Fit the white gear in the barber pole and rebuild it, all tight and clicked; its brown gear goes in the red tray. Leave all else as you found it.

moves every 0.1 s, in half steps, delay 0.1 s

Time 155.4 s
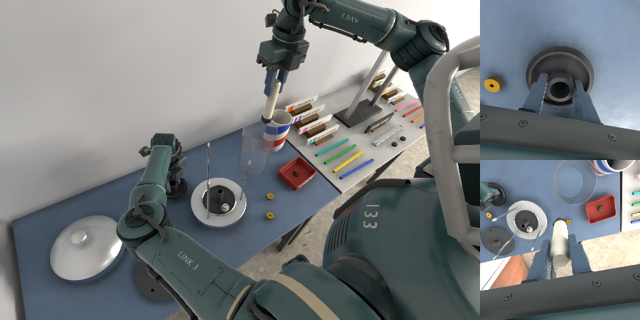C550 R534590379500600500582500557025e608550379 L464683361500600500557500582035e474607289

hold
L500500500500500500492
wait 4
L500474500
L500446500500502500500
L500418500500504500500
L502402500500506498500
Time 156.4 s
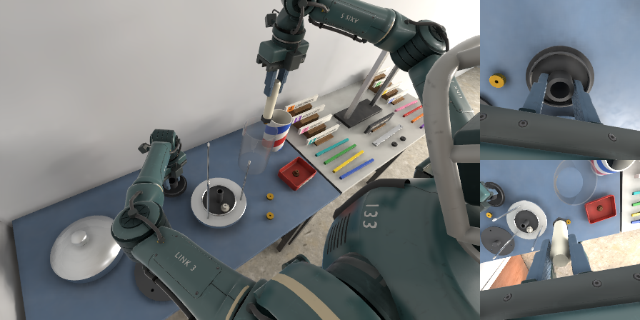C550 R534590379500600500582500557025e608550379 L464675361500600500558500581035e471602287

L500392500500508498500
L500392498500508500500
L503392495500508500500
L506392492498508500500
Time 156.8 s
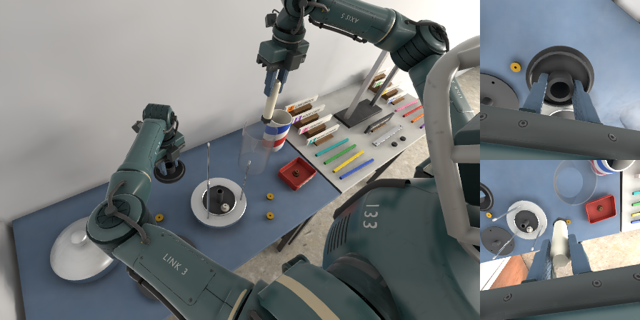C550 R534590379500600500582500557025e608550379 L464655360500600501562500578035e467594285

L509394488498508500500
L512396481500508500500
L519400469500510498500
L529410456500510498500
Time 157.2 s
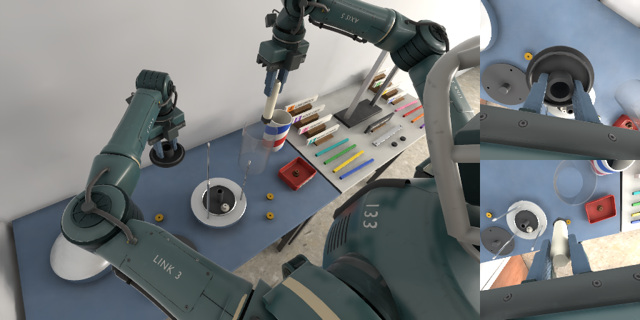C550 R534590379500600500582500557025e608550379 L467628357500600500568500574035e463581281

L540428441500508500500
L552444432500508500500e480468449
L569452443500508500500e487466462
L583454462498508500500e498458484
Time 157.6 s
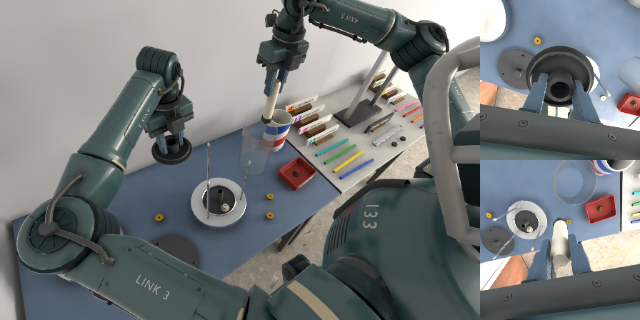C550 R534591379500600500582500557025e608551379 L476613344500600501572500569035e459574271

L594458490498510499500e512458518
L598470514500510498500e522472542
L586504525500510498500e524492550
L569540523500510500500
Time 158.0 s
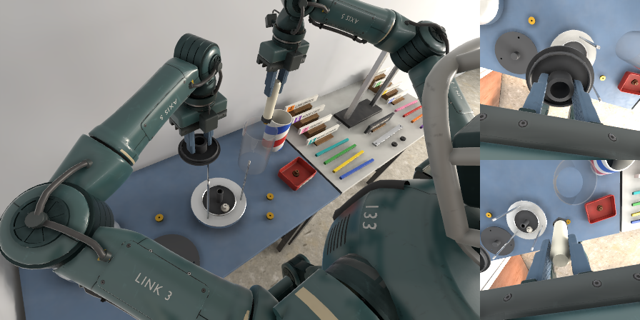C550 R534590379500600500582500557025e608551379 L497606342500600500577500563035e463568278

L545576516500510500500
L525598511500508500500
L509606504500506498500
L502606501
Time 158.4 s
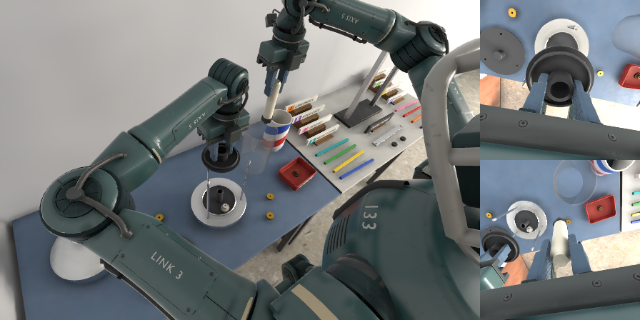C550 R534590379500600500582500557025e608551379 L505620345499600500581501559035e465574283

L500606500
L500600500
L498580500
L498556500
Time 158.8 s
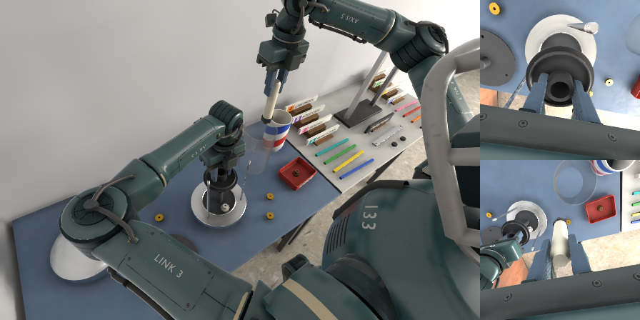C550 R534590379500600500582500557025e608551379 L506646345501600499582500557035e465587282

L500528500
L500508500
hold
hold
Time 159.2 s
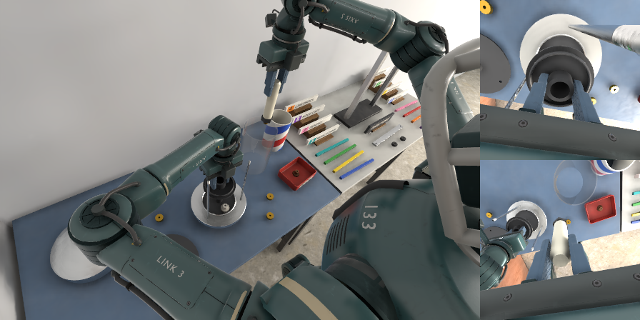C550 R534590379500600500582500557025e608551379 L505651345500600500582500557035e465589282

L502504501
L505510503
L504516501
L502518500
L500516500
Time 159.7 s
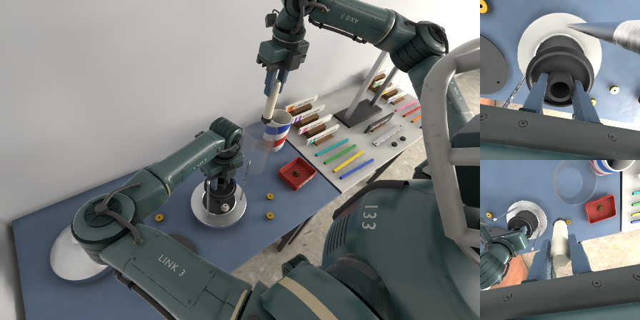C550 R534590379500600500582500557025e608551379 L506654345501600499582500557035e465591283

L500514500
hold
L500504498
L498502500
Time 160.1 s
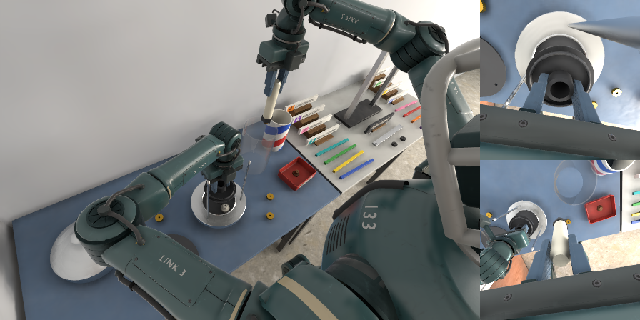C550 R534590379500600500582500557025e608551379 L506657345500600500582500557035e465592283

L496502501500500502500
L499502502
L502502501
hold
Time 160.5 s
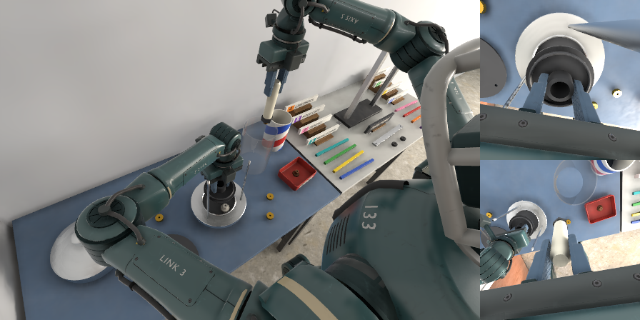C550 R534590379500600500582500557025e608551379 L506657346500600500582501557035e466592283

L500502500
L500504500
L500504500
L500502500
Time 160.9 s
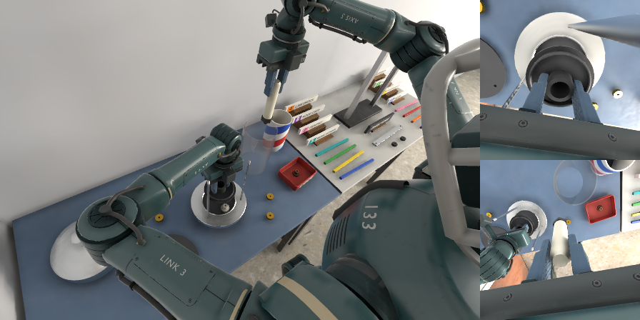C550 R534590379500600500582500557025e608551379 L506658346500600500582500557035e466592283

hold
hold
L500522500
L500542500
L500540500
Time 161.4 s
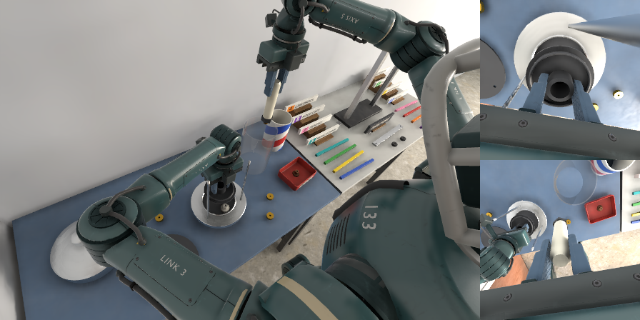C550 R534590379500600500582500557025e608551379 L506661345500600500582500557035e466595283

L500528500
L500522500
L500518500
hold
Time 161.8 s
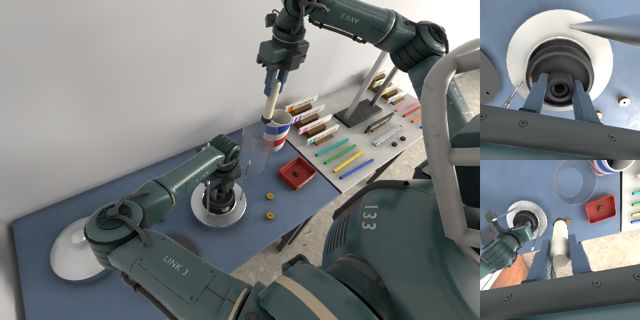C550 R534590379500600500582500557025e608551379 L506668345500600500582500557035e467597283

L500502500
hold
hold
L500500500
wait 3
L500500500500500500517
hold
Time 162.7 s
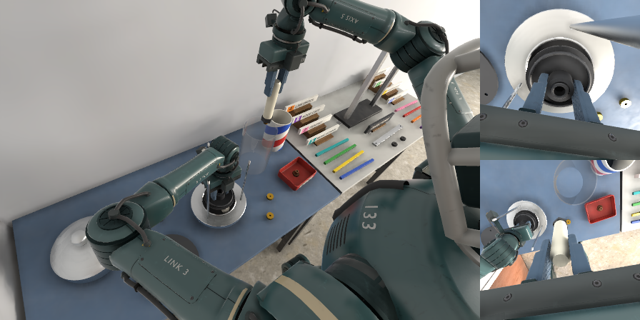C550 R534590379500600500582500557025e608551379 L506668345500600500582500557036e467597283

hold
hold
hold
hold
L500490500
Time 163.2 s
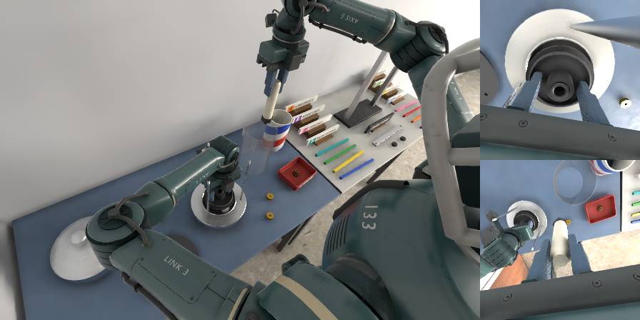C550 R534590379500600500582500557025e608551379 L506668345500600500582500557052e467597283

L500468500
L500442500
L500418500
L500404500
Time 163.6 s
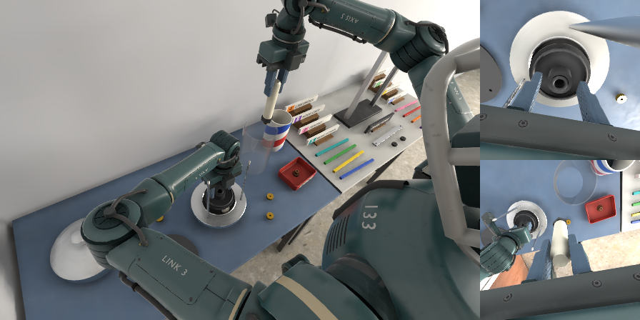C550 R534590379500600500582500557025e608551379 L506659345500600500582500557052e465592283

L500406500
L495424495
L476454487
R494506493 L454486478500500498496
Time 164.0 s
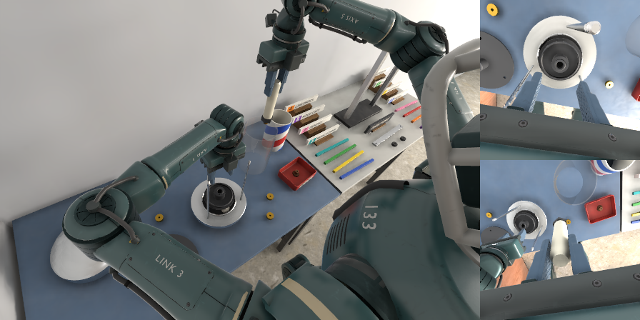C550 R534590379500600500582500557025e608551379 L505641345500600500582500557052e463584281

R481524480 L433516467
R465544463 L422538459500500500500
R453560449 L422548455
R447570443 L427552451
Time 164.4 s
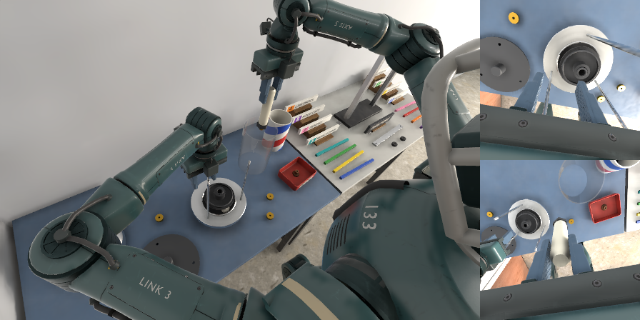C550 R529597373500600500582500557025e601554379 L490645337500600500582500557048e458587267

R447574441 L435556443
R447572441 L448556434
R447570441 L460554427
R447572441 L471554421
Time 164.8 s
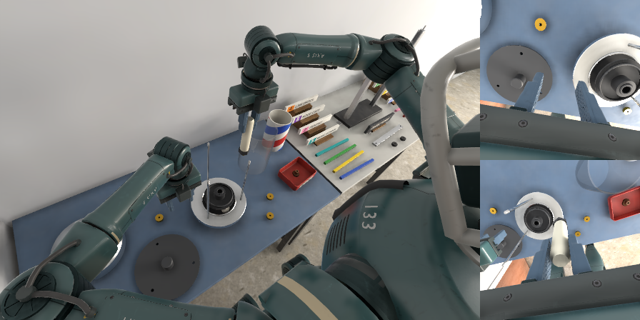C550 R517613360500600500582500557025e589561375 L477657324501600500582499557048e455591250

R450574444 L482554416499500502500
R456568451 L490554414
R467554465e462522476 L495554417
R480538478 L495550427
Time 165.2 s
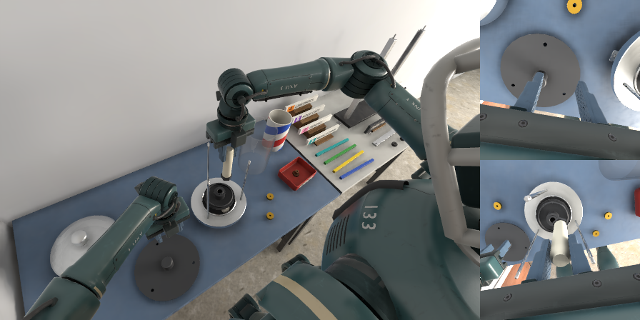C550 R507629348500600500582500557025e577568369 L473669305500600500582500557048e456592234

R491518490 L498542447
L499530469
L499516488
hold
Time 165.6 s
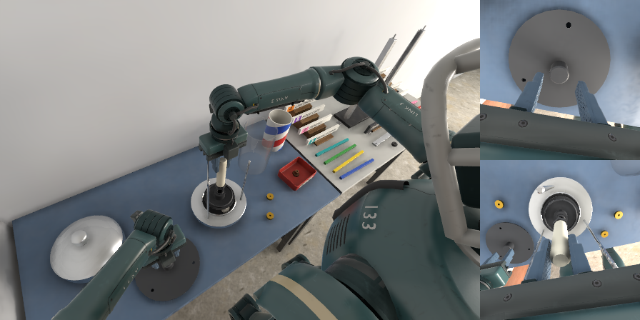C550 R505632346500600500582500557025e576569369 L473677295500600500582500557048e457593228

hold
R500514502 L499518504
R499528502 L499536506e498510517
R499528502 L501542504e498510519
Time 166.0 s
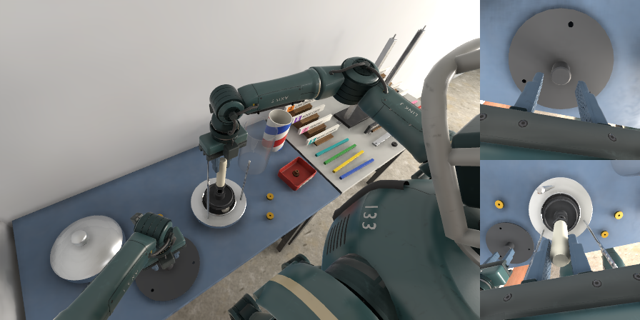C550 R505634346500600500582500557025e576570369 L473680296500600500582500558048e457594230

R500520500 L499538502
R500518500 L500530500
R500518500 L501520498500500500476
R500518500 L500510500
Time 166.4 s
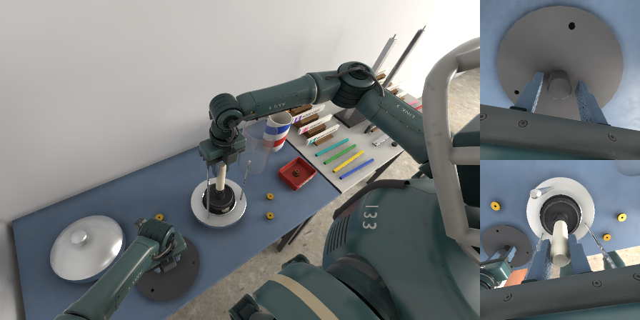C550 R505639346500600500582500557025e576572369 L473688296500600500582500558048e457597232

R500518500
R500524500
R500530502
R500530502
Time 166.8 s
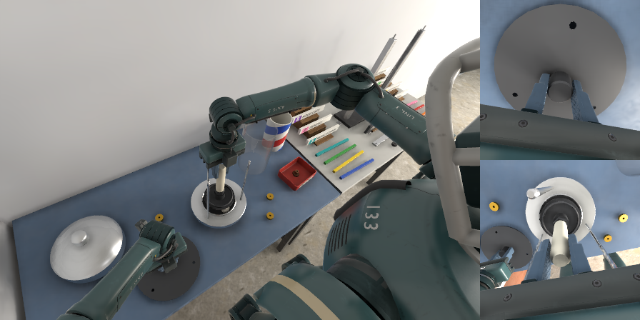C550 R505640346500600500582500557025e575573369 L473688296500600500582500558031e457597232

hold
R499522502 L496502501500502500490
R499512502
R500504502
R500498502
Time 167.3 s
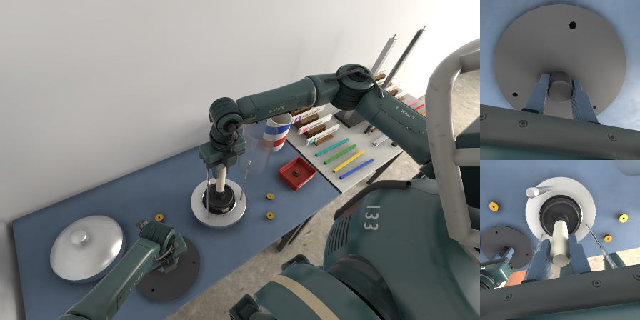C550 R505640346500600500582500557025e576573369 L473688296500600500582500557031e457597232

R499496502
L500500500
hold
hold
R500500500500500500500
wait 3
R500500500500500500517
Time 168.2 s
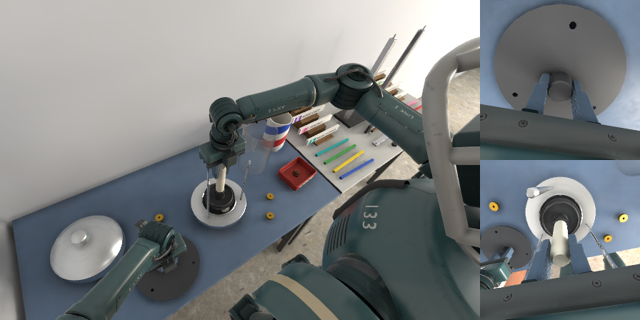C550 R505640346500600500582500557025e576573369 L473688296500600500582500557031e457597232

hold
hold
hold
R500490500
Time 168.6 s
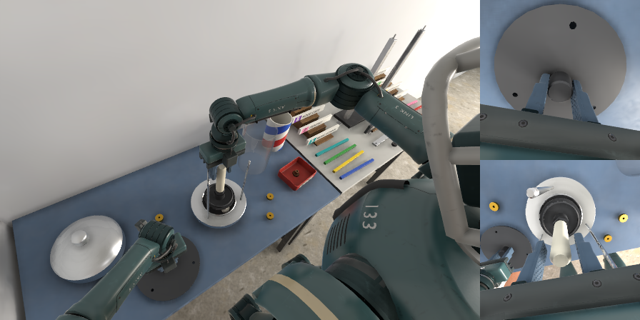C550 R505640346500600500582500557042e576573369 L473688296500600500582500557031e457597232

R500464502
R503438503
R506424509500502500500
R516428525500506498540
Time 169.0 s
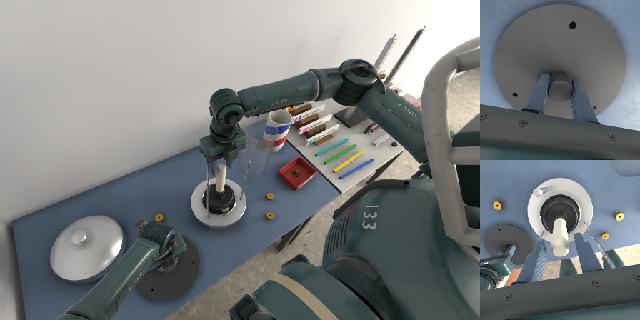C550 R505633347500600500582500557042e577569369 L473688296500600500582500557031e457597232

R535446553500510500540
R551470576498510500540
R555490586498510500540
R557502587500510500540
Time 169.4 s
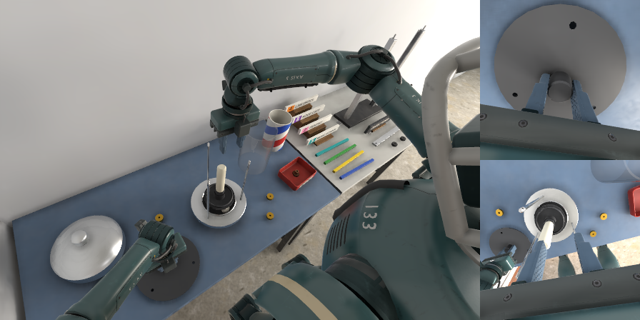C550 R514620360499600500586501551046e589563376 L473688296500600500582500557031e457597232

R557510587501508498540
R557512587500508498540
R557516585500508500540
R557518585500508500532e558506519
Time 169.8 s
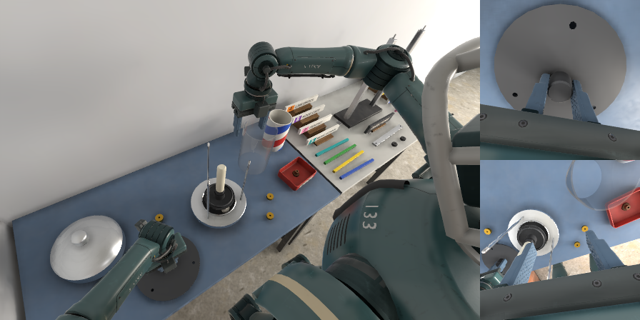C550 R525622377500600500589500546077e600565382 L473688296500600500582500557031e457597232

R555516586500508500500
R555514586502508500500
R557518587502508500500
R555520586500508500500
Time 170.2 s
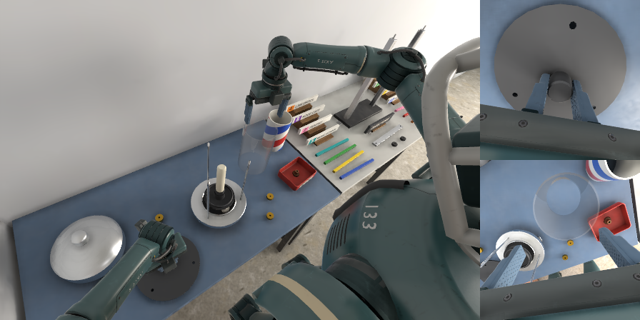C550 R539626398500600500592500540109e614568386 L473688296500600500582500557031e457597232

R555522586500508500500
R555526584500510500500
R554532582500510500500
R551544576500510500500
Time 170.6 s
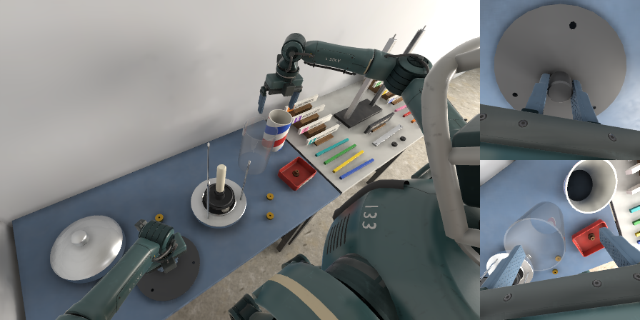C550 R551632417500600500594500533109e621573387 L473688296500600500582500557031e457597232

R545556568502510500500
R536562555502508500500
R520556532500506500500
R507542513500504500500
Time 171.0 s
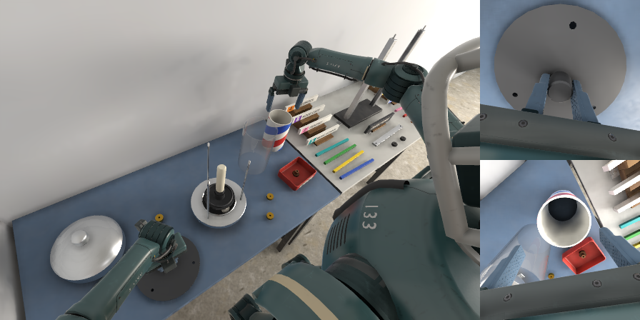C550 R561644430500600500596500527109e621579388 L473688296500600500582500557031e457597232

R501520504
hold
hold
hold
hold
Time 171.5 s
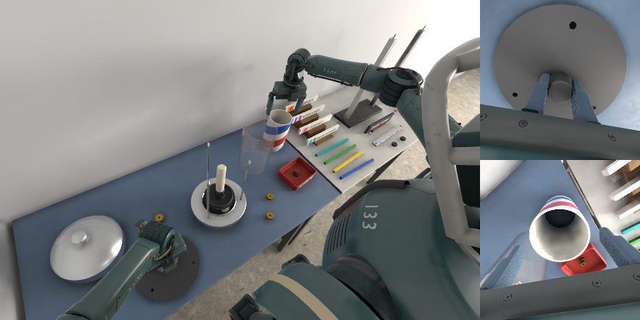C550 R561648431500600500597500526109e621581388 L473688296500600500582500557031e457597232

R500516500
R500534500
R500542500
R500538500
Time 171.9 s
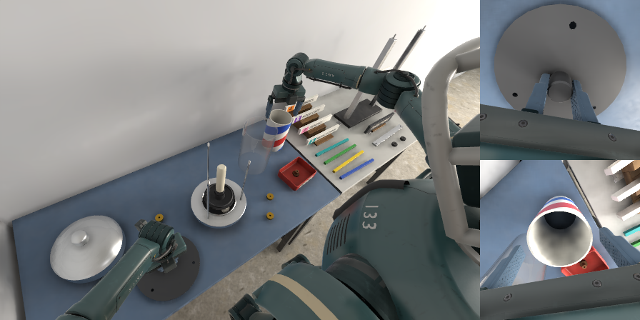C550 R561654431500600500597500526109e620583388 L473688296500600500582500557031e457597232

R500528500
R500520500
hold
hold
